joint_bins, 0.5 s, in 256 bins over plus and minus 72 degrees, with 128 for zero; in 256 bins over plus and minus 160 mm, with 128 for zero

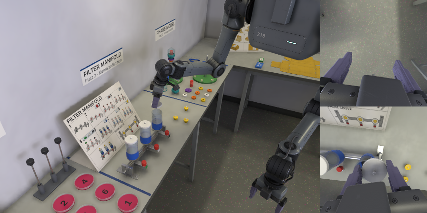R joints 0 10 8 107 8 -100 36, 445 -388 215, 12 -16 -98, -77 -63 1, 56. L joints 2 0 4 84 5 -85 -8, 438 275 61, 0 0 -100, 0 -100 0, 94. Torso joints 625. Base. Camera 1116 437 904, -54 -63 -56, -76 65 0

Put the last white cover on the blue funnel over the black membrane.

132 129 121 124 129 128 134 125 128 128 128 128 128 128 128 255 128 128 128 128
